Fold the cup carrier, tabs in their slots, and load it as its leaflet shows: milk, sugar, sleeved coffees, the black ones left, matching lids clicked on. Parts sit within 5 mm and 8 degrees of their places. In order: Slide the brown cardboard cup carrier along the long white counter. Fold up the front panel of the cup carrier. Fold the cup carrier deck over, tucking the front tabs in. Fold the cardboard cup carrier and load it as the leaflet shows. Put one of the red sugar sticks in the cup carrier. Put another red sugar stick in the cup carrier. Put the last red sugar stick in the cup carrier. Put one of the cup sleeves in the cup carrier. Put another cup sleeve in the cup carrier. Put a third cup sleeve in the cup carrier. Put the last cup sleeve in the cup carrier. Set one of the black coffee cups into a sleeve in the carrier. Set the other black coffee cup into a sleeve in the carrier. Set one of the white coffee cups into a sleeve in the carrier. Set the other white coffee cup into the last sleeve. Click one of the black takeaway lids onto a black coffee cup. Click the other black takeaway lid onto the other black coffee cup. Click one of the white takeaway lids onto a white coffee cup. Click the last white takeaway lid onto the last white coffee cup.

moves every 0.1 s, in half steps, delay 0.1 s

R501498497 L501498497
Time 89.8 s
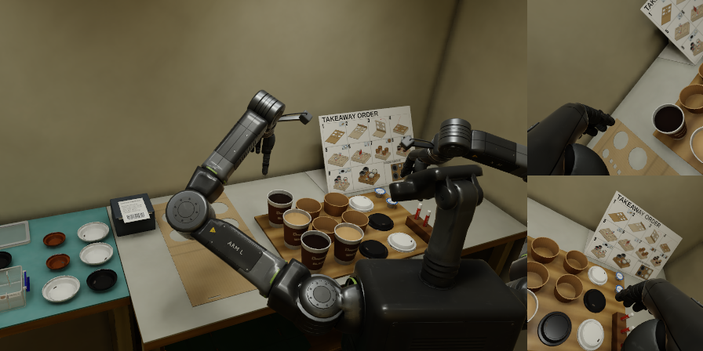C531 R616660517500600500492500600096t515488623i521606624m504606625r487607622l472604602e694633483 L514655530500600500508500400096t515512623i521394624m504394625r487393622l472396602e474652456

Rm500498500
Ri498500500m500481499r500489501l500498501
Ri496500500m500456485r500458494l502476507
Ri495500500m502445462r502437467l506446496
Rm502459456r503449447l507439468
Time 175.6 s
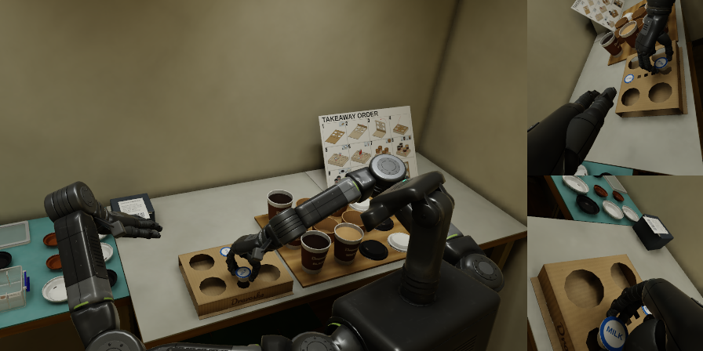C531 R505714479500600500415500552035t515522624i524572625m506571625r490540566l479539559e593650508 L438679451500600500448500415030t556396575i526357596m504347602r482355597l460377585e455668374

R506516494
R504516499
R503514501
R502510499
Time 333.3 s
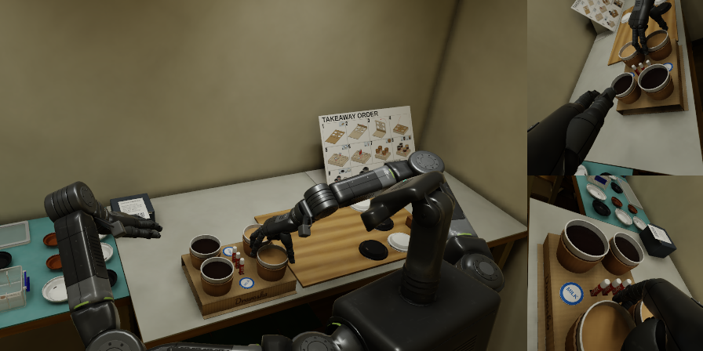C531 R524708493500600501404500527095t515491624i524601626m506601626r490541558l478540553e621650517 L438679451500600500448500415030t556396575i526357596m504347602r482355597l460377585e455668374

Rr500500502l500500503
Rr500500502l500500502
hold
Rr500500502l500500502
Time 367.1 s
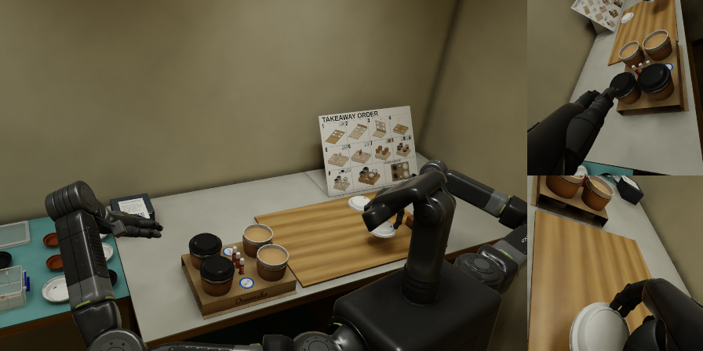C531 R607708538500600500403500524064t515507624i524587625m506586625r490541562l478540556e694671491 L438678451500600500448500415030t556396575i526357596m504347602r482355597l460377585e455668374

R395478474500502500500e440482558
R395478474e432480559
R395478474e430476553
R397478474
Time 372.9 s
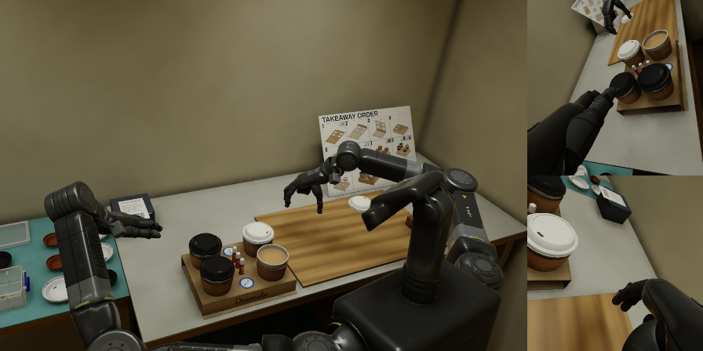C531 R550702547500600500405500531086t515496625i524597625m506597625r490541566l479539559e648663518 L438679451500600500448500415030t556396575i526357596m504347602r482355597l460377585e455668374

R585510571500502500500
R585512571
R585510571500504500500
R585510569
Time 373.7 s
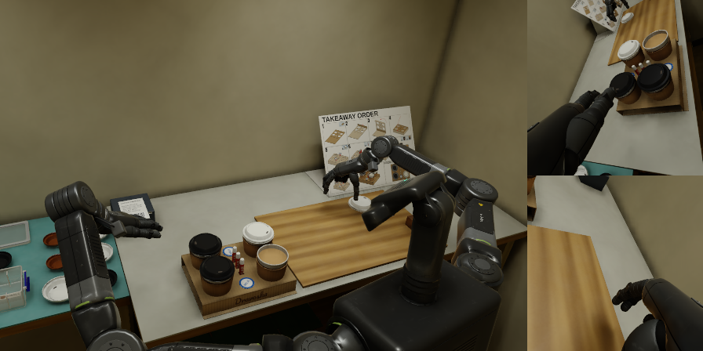C531 R585707576500600500406500534086t515496625i524597625m506597625r490541566l478539559e661668515 L438679451500600500448500415030t556396575i526357596m504347602r482355597l460377585e455668374

R580514569500504500500
R573516561
R563520552
R545522537
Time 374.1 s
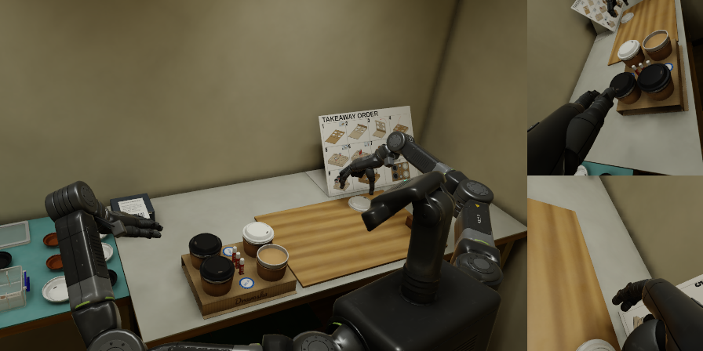C531 R601710590499600500406499535086t515496625i524597625m506597625r490541566l478539559e658670516 L438679451500600500448500415030t556396575i526357596m504347602r482355597l460377585e455668374

R530524523
R514514510
hold
hold
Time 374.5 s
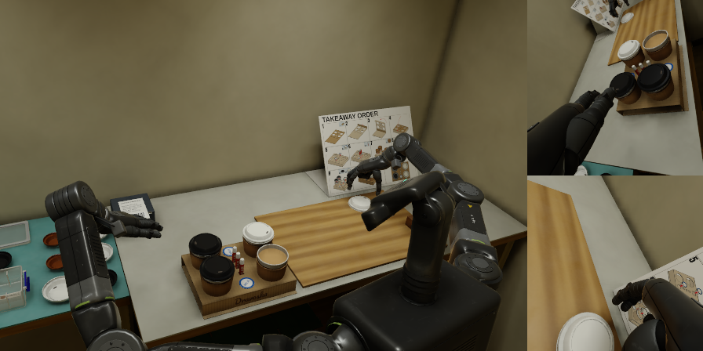C531 R608715596499600500406499535086t515496625i524597625m506597625r490541566l478539559e653672517 L438679451500600500448500415030t556396575i526357596m504347602r482355597l460377585e455668374

hold
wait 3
R499498496
hold
hold
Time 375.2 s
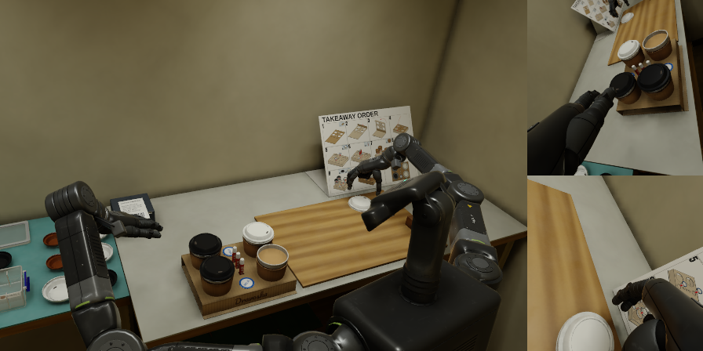C531 R607715596499600500406499535086t515496625i524597625m506597625r490541566l478539559e653672517 L438679451500600500448500415030t556396575i526357596m504347602r482355597l460377585e455668374

hold
R501518496
R502536493
R502546495
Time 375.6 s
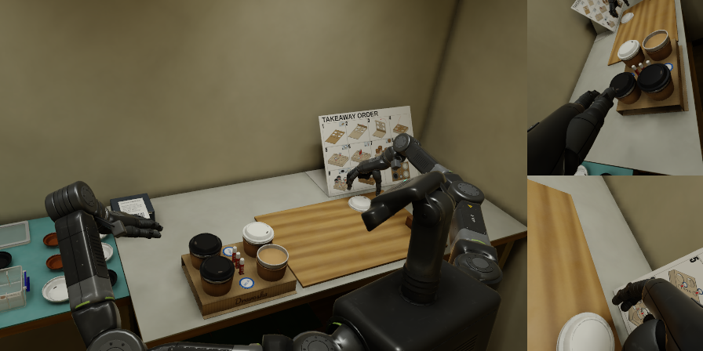C531 R607716596500600500406499535086t515496625i524597625m506597625r490541566l478539559e654672517 L438679451500600500448500415030t556396575i526357596m504347602r482355597l460377585e455668374

R501538497
R502526499
R501516497
hold
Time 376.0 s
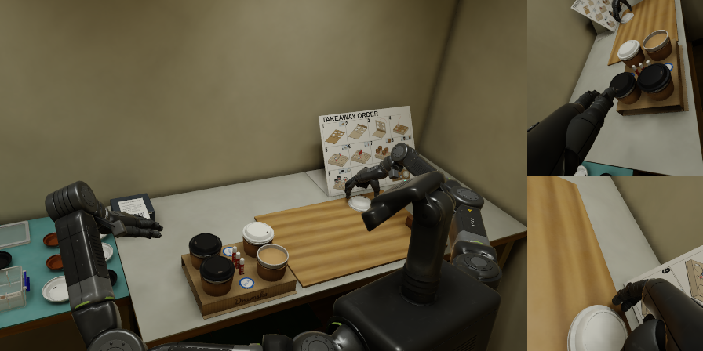C531 R607725596500600500406500535086t515496625i524597625m506597625r490541566l478539559e655676517 L438679451500600500448500415030t556396575i526357596m504347602r482355597l460377585e455668374

hold
hold
Rt500504500i500494500m500495500
Rt500510500i500488500m500489500
Rt500510500i500488500m500488500
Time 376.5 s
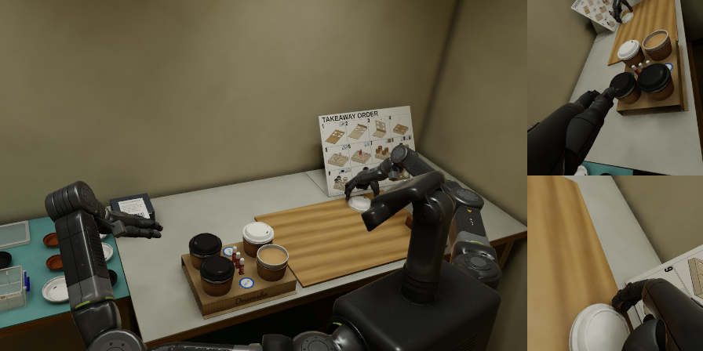C531 R607725596500600500406499535084t515497625i524596625m506596625r490541566l478539559e655677517 L438679451500600500447500415030t556396575i526357596m504347602r482355597l460377585e455668374

Rt500510500i500488500m500488500
Rt500509500i500495500m500490500
Rt500497500i500499500m500501500
Rt500502500m500500499r500500499
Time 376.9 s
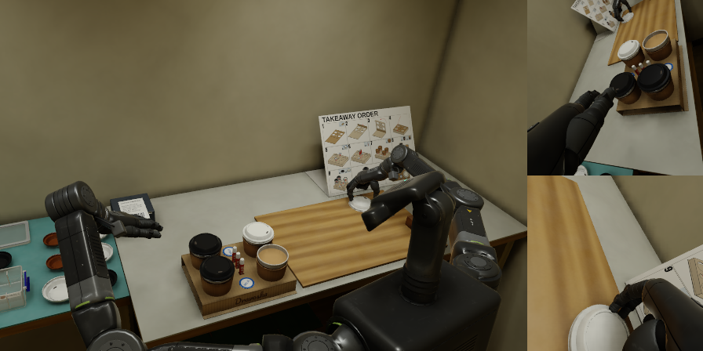C531 R607725596499600500406499535062t515506625i524583625m506584626r490541566l478539559e655677517 L438679451500600500448500415030t556396575i526357596m504347602r482355597l460377585e455668374

Ri500499500r500500498l500501498
Rm500498500r500500497
Ri500498500l501501498
Rr500500498l501500498
R499496498
R501490497
R501482497e500486500
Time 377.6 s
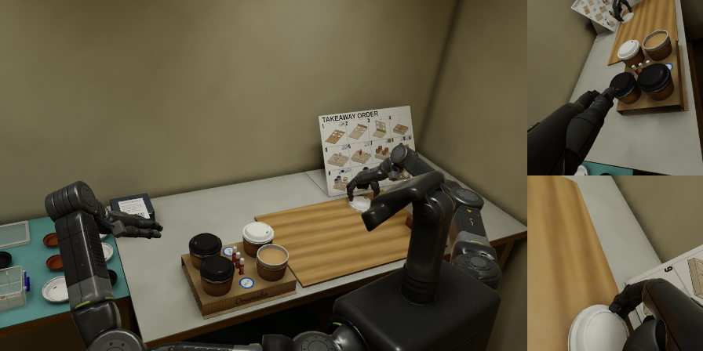C531 R607725596500600500406500535063t515505625i524583625m506585626r490541562l479540556e655677517 L438679451500600500448500415030t556396575i526357596m504347602r482355597l460377585e455668374

R502470499
R502460499
R501466497
R501480497
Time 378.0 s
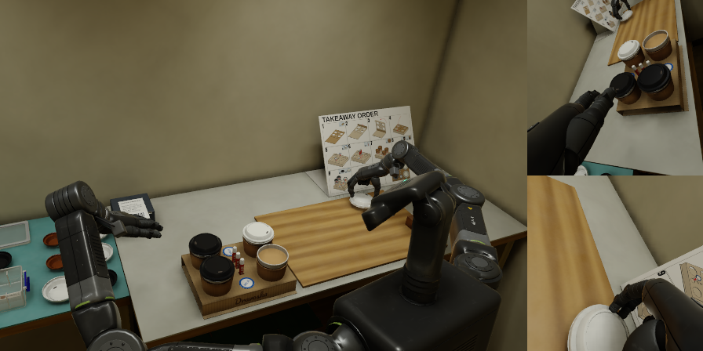C531 R607720596499600500406499535063t515505625i524583625m506584626r490540562l479540556e655674517 L438679451500600500447500415030t556396575i526357596m504347602r482355597l460377585e455668374

hold
hold
R499498498
R499496496
R497484486
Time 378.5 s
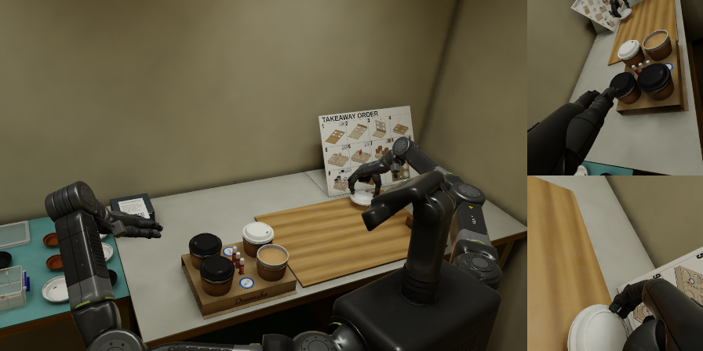C531 R607718596499600500406499535063t515505625i524583625m506584626r490540562l479540556e655673517 L438679451500600500448500415030t556396575i526357596m504347602r482355597l460377585e455668374

R495470474
R484456457
R472452440500498500500
R456454426500494500500
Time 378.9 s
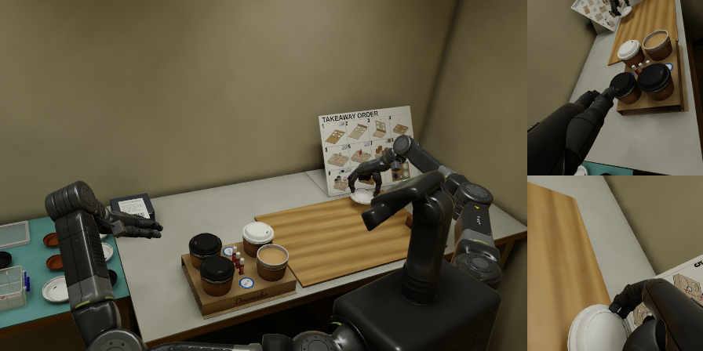C531 R606713591500600500407500535063t515505625i524583625m506584626r490540562l479540556e660671515 L438679451500600500447500415030t556396575i526357596m504347602r482355597l460377585e455668374

R443460419500492500500e532482484
R435468415498494501500
R431474414498494501500
R431480414498494501500
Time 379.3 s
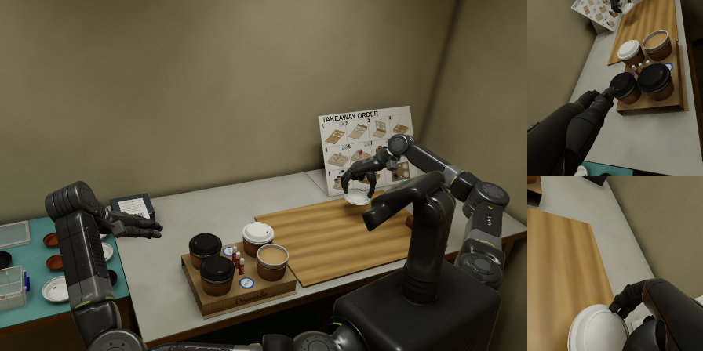C531 R595706576500600501405500532063t515505625i524583625m506584626r490540562l479540556e668668511 L438679451500600500448500415030t556396575i526357596m504347602r482355597l460377585e455668374

R430482417500492500500
R430482417500494500500
R427482416500494500500e482486509
R429482415498494501500e476484511
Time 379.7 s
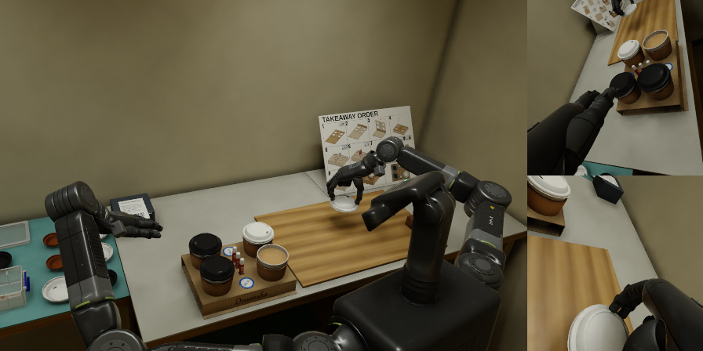C531 R581702559500600501404500527063t515505625i524583625m506584626r490540562l479540556e668667511 L438679451500600500448500415030t556396575i526357596m504347602r482355597l460377585e455668374

R430482417498492501500e474482510
R430480417501492502500
R430482417501494502500
R431488414498494501500
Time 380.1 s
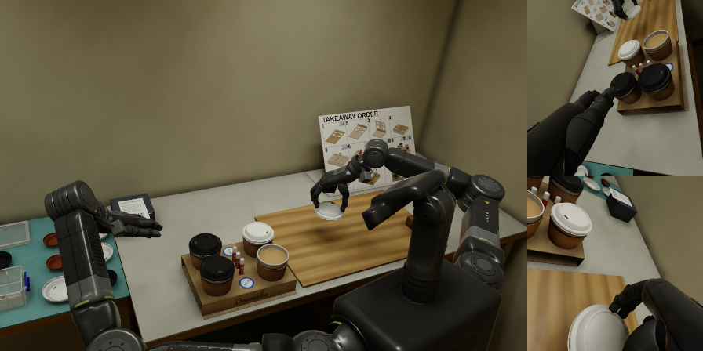C531 R566698542500600501403500523063t515505625i524583625m506584626r490540562l479540556e663663513 L438678451500600500448500415030t556396575i526357596m504347602r482355597l460377585e456667374

R430484419498494501500
R430482419500494500500e442476515
R430482417500494500500e435472513
R431482416500492500500e429474511
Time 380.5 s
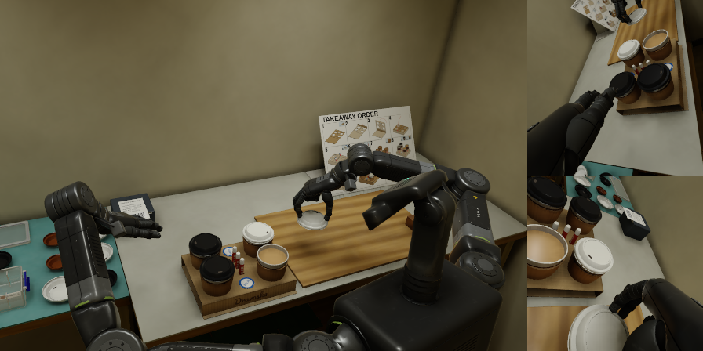C531 R551696525500600500402500519063t515505625i524583625m506584626r490540562l479540556e652660517 L438679451500600500448500415030t556396575i526357596m504347602r482355597l460377585e456668374

R431480416501492502500e428474507
R431484416501494502500e425474504
R432488418498494501500e422476501
R437494425498494501500
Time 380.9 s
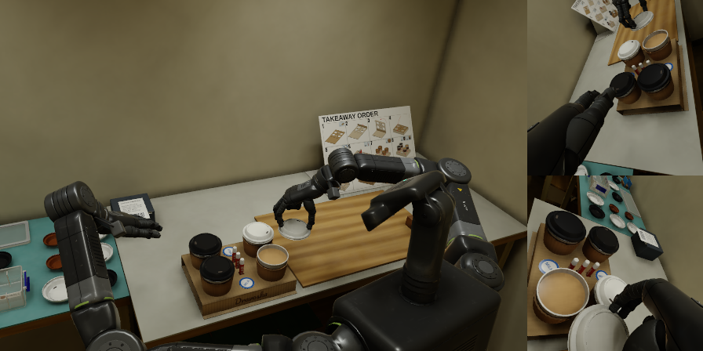C531 R536693508500600500401500514063t515505625i524583625m506584626r490540562l479540556e638655518 L438679451500600500447500415030t556396575i526357596m504347602r482355597l460377585e455668374

R447498436500496500500
R462506454501498502500
R478512470501498502500
R492512484
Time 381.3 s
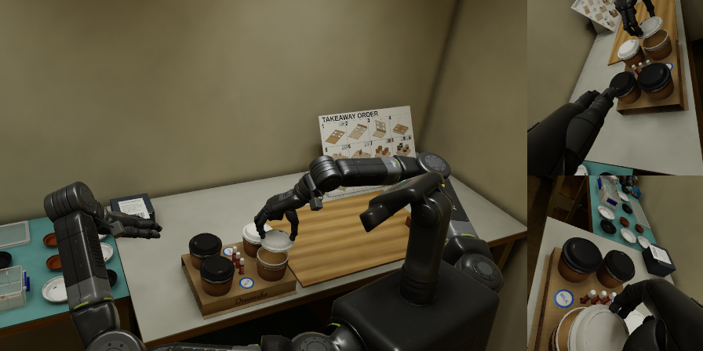C531 R525693495500600500401500511063t515505625i524583625m506584626r490540562l479540556e624652517 L438679451500600500447500415030t556396575i526357596m504347602r482355597l460377585e455669374

hold
hold
hold
hold
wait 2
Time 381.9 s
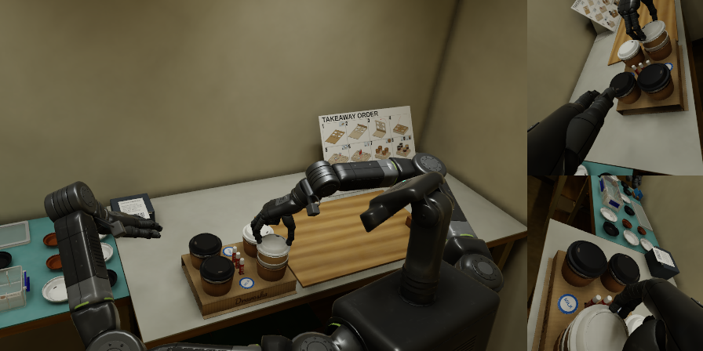C531 R523694493500600500401500510063t515505625i524583625m506584626r490540562l479540556e622652517 L438679451500600500447500415030t556396575i526357596m504347602r482355597l460377585e455669374

R504498501
hold
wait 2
R502510499
R502522499
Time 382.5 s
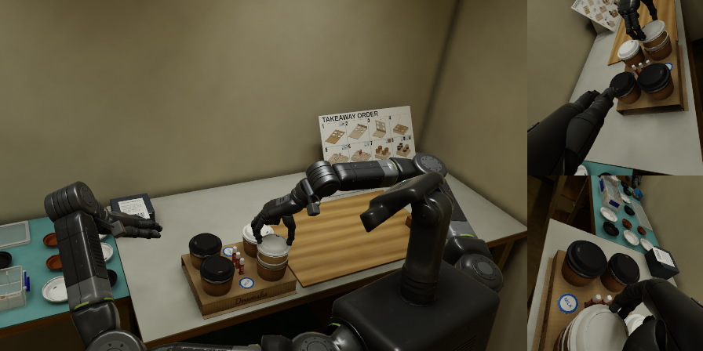C531 R523694493500600500401500510063t515505625i524583625m506584626r490540562l479540556e622652517 L438679451500600500448500415030t556396575i526357596m504347602r482355597l460377585e455669374

R504528499
R504524499
R504520499
R502516499
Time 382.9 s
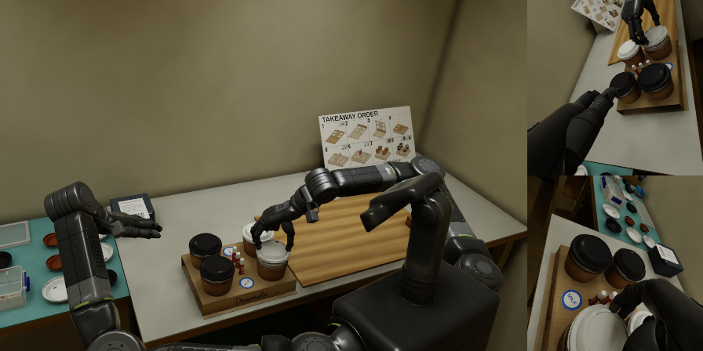C531 R523700493500600500401500510063t515505625i524583625m506584626r490540562l479540556e622655518 L438679451500600500448500415030t556396575i526357596m504347602r482355597l460377585e455669374

R502512499
R502512499
R504516499
R504522501e500502500
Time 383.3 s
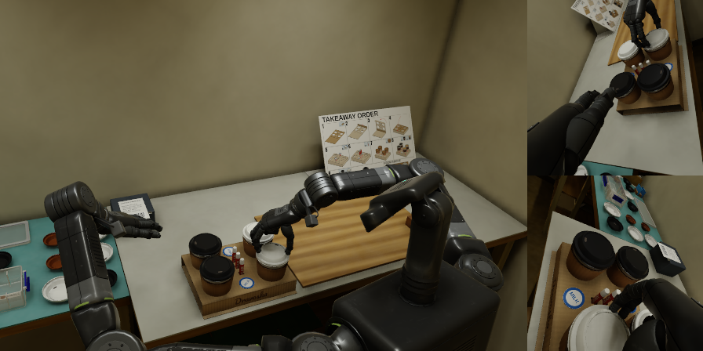C531 R523703493499600500401499510063t515505625i524582625m506584625r490540562l479540556e622657518 L438679451500600500447500415030t556396575i526357596m504347602r482355597l460377585e455669374

R504530501499500498500e498506501
R504536501
R504536501
hold
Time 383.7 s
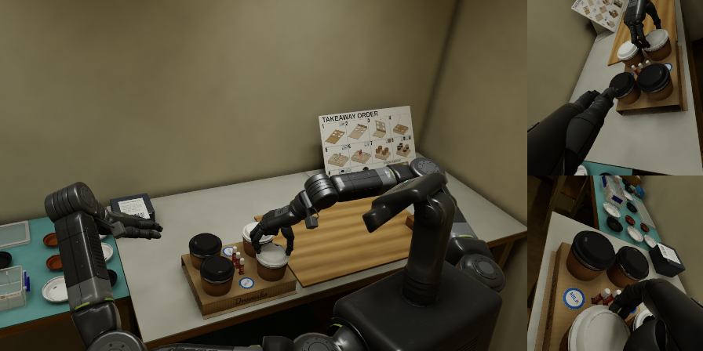C531 R523703493498600501401498510064t515503624i524581625m506583625r490540562l479540556e622656518 L438679450500600500448500415030t556396575i526357596m504347602r482355597l460377585e455668374

hold
R507516502t500503500
R507500502t500501500
R507482502t500498500i500501500m500501500
R507464502t500499500i500499500m500499500
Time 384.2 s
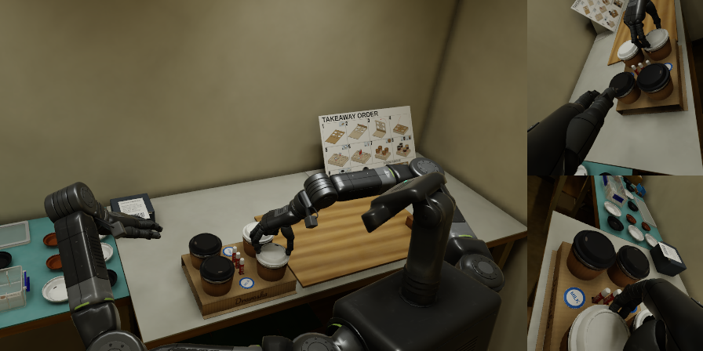C531 R523703493500600500401500510064t515504624i524582625m506584625r490540562l479540556e622656518 L438679451500600500448500415030t556396575i526357596m504347602r482355597l460377585e455669374

R511440502500502500500t500498500i500501500m500501500
R520424503500506500500t500495500i500508500m500507500r500500501l500500501
R536416510500516500500t500490500i500515500m500513500r500500502l500500502
R551418518500524500500t500487499i500518500m500517500e543454489
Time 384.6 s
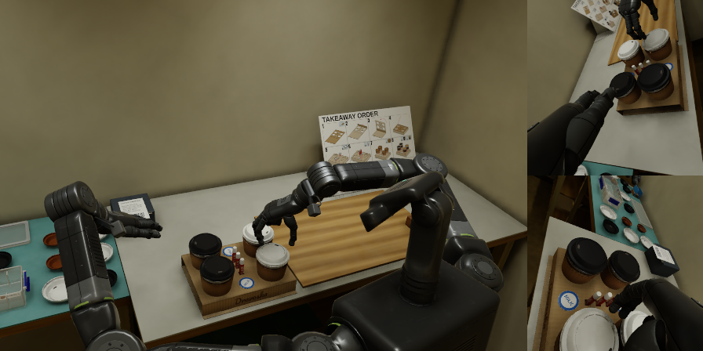C531 R525693493500600500401500512069t515501624i524584625m506586625r490540562l479540556e624652517 L438679451500600500447500415030t556396575i526357596m504347602r482355597l460377585e455668374

R570428524500530500500t500490499m500516500r500500502l500500502e562458488
R583442530500530500500i500507499r500500502e572472489
R593458532500530500500i500504499r500500502e581484488
R593470534500528500500l500500501e583494487
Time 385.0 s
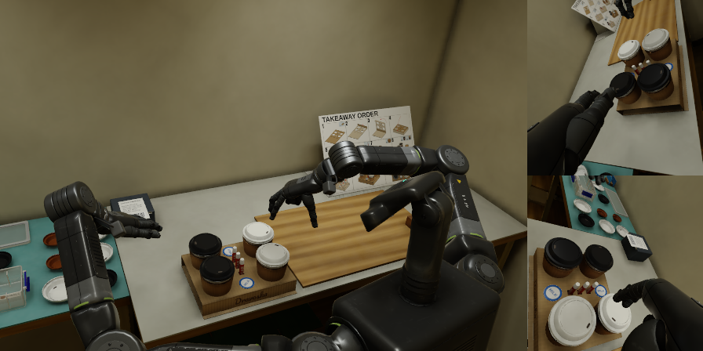C531 R538679498500600500405500531096t515488623i524603625m506605625r490540565l478539558e636644515 L438679451500600500448500415030t556396575i526357596m504347602r482355597l460377585e455668374

R595476534499528498500e582500485
R595478534499528498500e581504482
R586480531500526500500
R572484527500522500500
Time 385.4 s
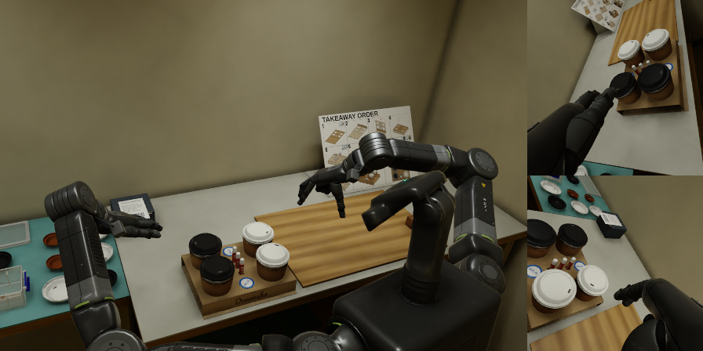C531 R556673505500600500413500549096t515488623i524606624m506606625r490540566l478539559e653644512 L438679451500600500448500415030t556396575i526357596m504347602r482355597l460377585e455668374

R554486519501516497500
R539490514501512497500
R521494505
hold
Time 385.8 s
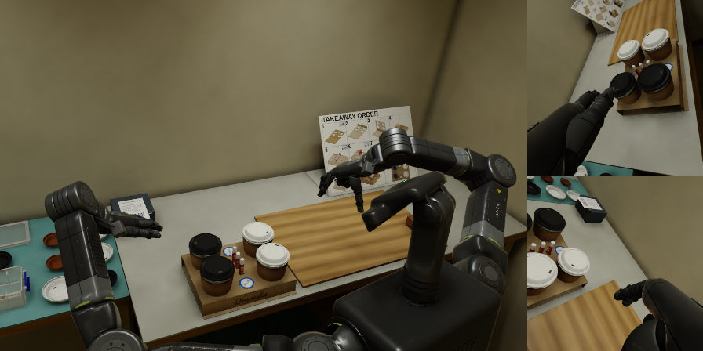C531 R568671510500600500420500560096t515488623i524606624m506606625r490540566l478539559e662646509 L438679451500600500448500415030t556396575i526357596m504347602r482355597l460377585e455668374

hold
hold
hold
hold
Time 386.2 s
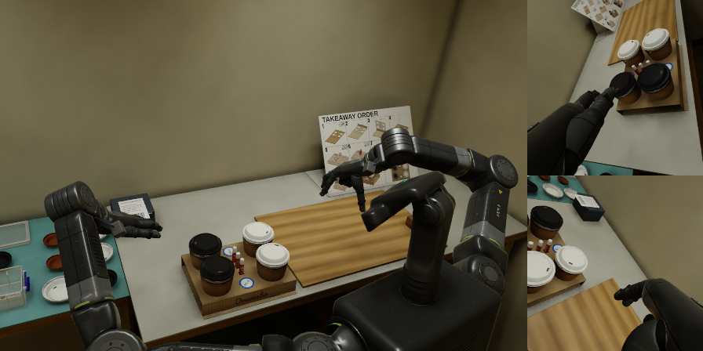C531 R569671510500600500420500560096t515488623i524606624m506606625r490540566l478539559e663646509 L438679451500600500448500415030t556396575i526357596m504347602r482355597l460377585e455668374

hold
hold
hold
hold
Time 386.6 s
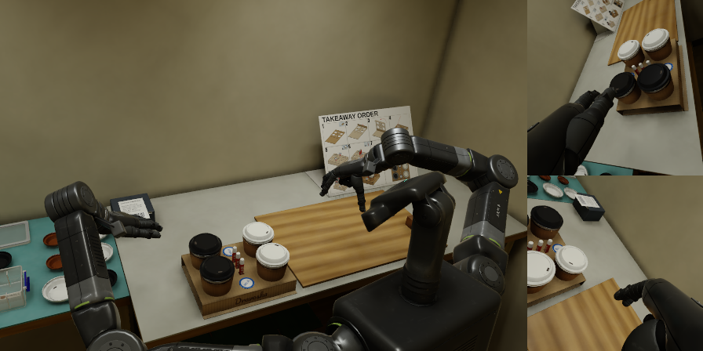C531 R569671510500600500420500560096t515488623i524606624m506606625r490540566l478539559e663646509 L438679451500600500447500415030t556396575i526357596m504347602r482355597l460377585e455668374

done
